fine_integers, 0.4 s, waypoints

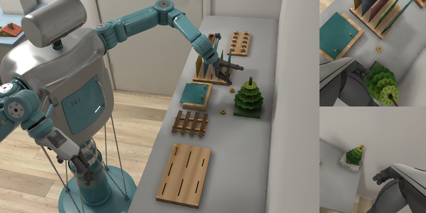R 496 -334 391, 0 0 -100, 100 0 0, 96, tips 15 -12 123, 21 106 124, 4 106 125. L 556 510 183, 86 32 -40, 44 -7 90, 71, tips 15 11 123, 15 -105 124, 6 -44 75. Base. Camera 1097 -653 1133, -49 57 -66, 80 59 -8
49619,-33434,39111,-22203,-22202,-19,9600,1504,-1202,12308,2121,10564,12425,405,10632,12533,55602,50995,18325,14846,17061,13038,7070,1542,1129,12334,1529,-10488,12400,586,-4395,7547,0,0,0

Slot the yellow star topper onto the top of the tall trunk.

49618,-33435,39111,-22204,-22202,-19,9600,1500,-1198,12309,2123,10560,12426,403,10630,12534,55443,50019,18129,14078,17679,13067,5515,1543,50,12427,1528,-9231,12519,611,-4345,7418,10,13,1
